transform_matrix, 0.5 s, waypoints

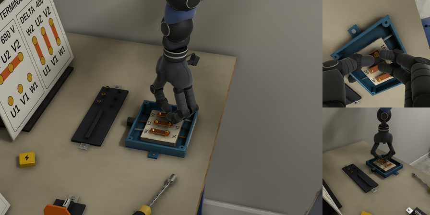R 670 -214 838, 0 4 -100, -98 18 0, 7, tips 0 -15 159, 15 14 160, -15 14 160. Base. Camera -25 680 1718, 50 -62 -60, -77 -64 2
matrix: -0.178 -0.984 0.003 0.670 -0.983 0.178 0.038 -0.214 -0.038 0.004 -0.999 0.838; gripper: 0.007; thumb: 0.000 -0.015 0.159; index: 0.015 0.014 0.160; middle: -0.015 0.014 0.160
base: 0.000 0.000 0.000

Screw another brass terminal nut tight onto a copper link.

matrix: 0.724 -0.689 -0.032 0.664 -0.689 -0.724 0.025 -0.216 -0.040 0.005 -0.999 0.837
